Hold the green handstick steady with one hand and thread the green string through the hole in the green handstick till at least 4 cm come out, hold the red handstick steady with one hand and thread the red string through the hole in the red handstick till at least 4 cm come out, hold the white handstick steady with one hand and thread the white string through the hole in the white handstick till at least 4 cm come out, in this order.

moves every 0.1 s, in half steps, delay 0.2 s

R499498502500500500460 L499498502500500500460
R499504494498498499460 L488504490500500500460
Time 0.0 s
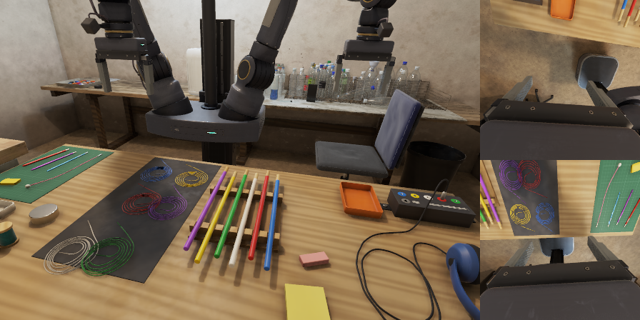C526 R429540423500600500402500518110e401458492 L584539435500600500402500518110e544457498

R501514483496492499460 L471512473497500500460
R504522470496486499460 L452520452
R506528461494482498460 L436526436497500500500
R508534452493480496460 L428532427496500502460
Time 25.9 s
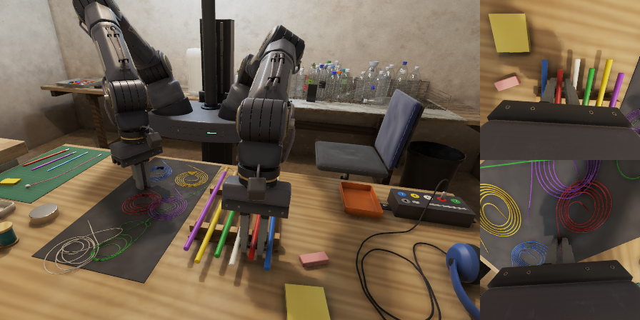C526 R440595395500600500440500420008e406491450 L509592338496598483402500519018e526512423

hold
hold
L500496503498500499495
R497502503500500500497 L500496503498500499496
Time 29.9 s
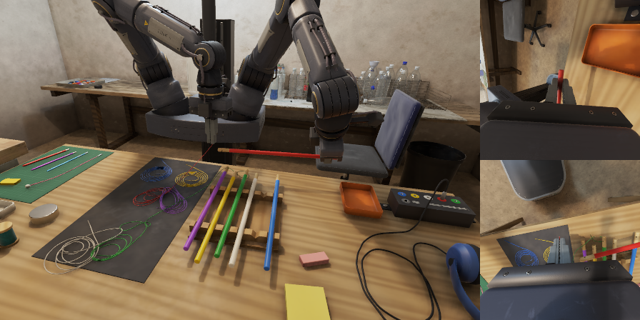C526 R483575427500600501595500469000e416485454 L560577405524580555491558419009e535486438

R528496485500478500500
R522496471500488500500
R516498469
R507500480
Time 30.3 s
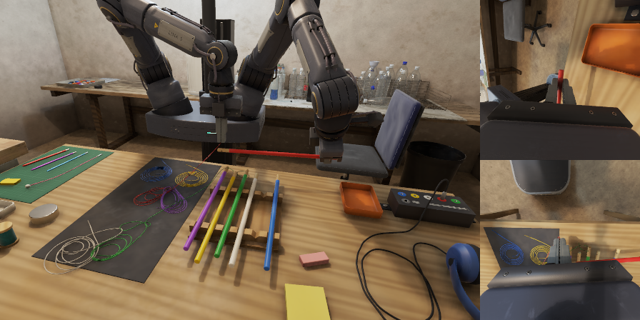C526 R490575426499600501599501489000e421487452 L560577405524580555491558419009e535486438

L500496503
hold
hold
hold
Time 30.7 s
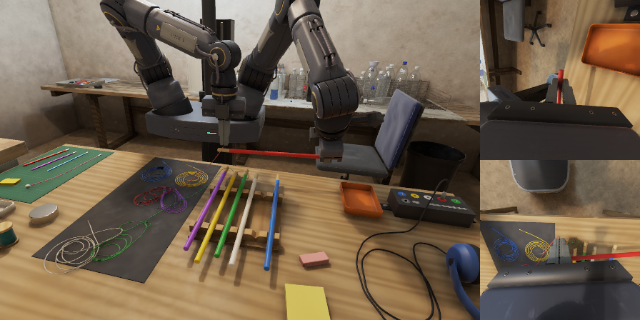C526 R491575422499600501599501489000e423490450 L560577405524580555491558419009e535486438

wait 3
R486476504496498499500e482490506
R472454503492498501500e470472517
R455434491485500503500e463458529
R448432478481502505500 L497498503
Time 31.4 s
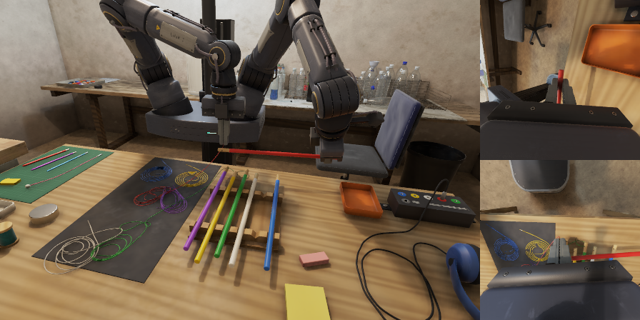C526 R490573422500600500599500489000e422489451 L560577405524580555491558419009e535486438

R444442451478502505500
R448460428478502505500
R450468414478502505500
R448470412478502505500
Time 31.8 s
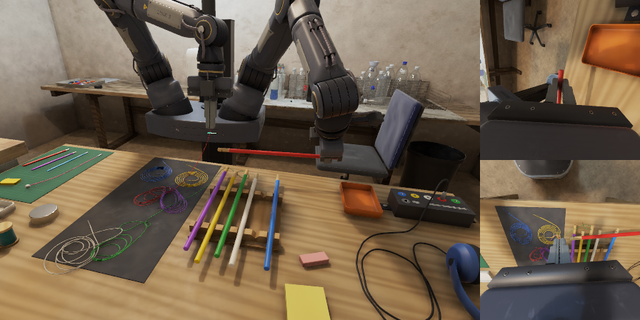C526 R481560417497599487599501489000e414480457 L560577405524580555491558419009e535486438

R448470412476504504500
R450472414475504505500
R451470415475502505500
R451470415476502506500
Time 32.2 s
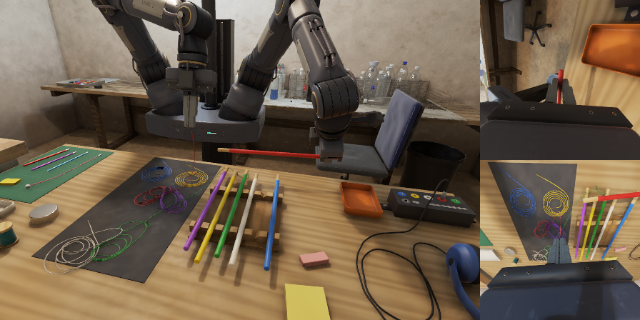C526 R470554398494596472599502486000e411479458 L560577405524580555491558419009e535486438

R454466412475502505500
R458462413475502505500e497514487
R465452414475502505500
R474446419475502505500
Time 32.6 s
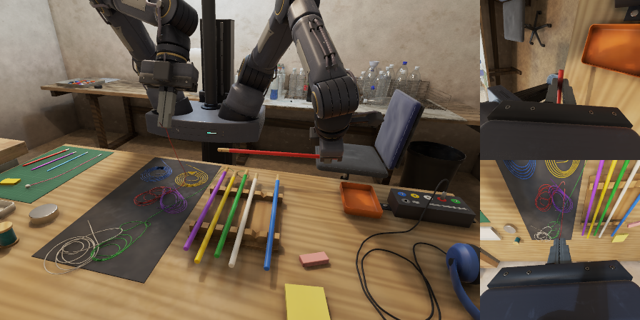C526 R461548379490589456599504484001e410480458 L560577405524580555491558419009e535486438

R484436422472500505500
R492434428474500507500
R496438436476500506500
R495448446481500505500
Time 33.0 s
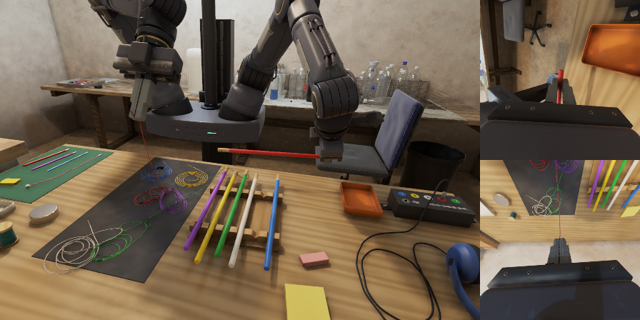C526 R455537361486579441598504482001e412482456 L560577405524580555491558419009e535486438

R496460461485500503500
R496470473487500503500
R497484487
hold
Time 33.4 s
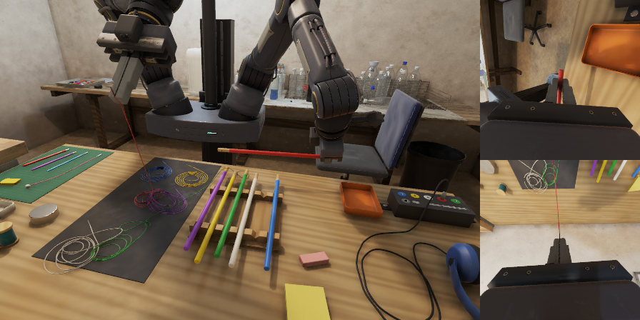C526 R454527349483570431598506482000e418485454 L560577405524580555491558419009e535486438

hold
hold
hold
hold
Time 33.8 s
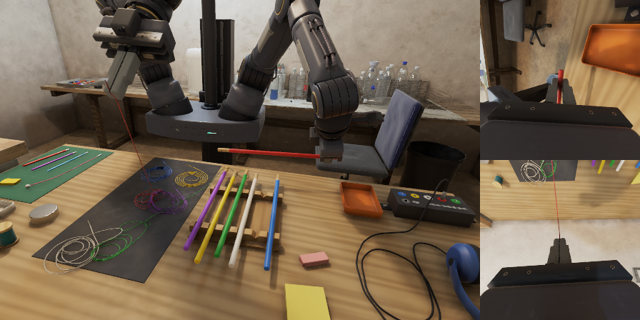C526 R454525347483568429598506482001e419485453 L560577405524580555491558419009e535486438

hold
hold
hold
hold
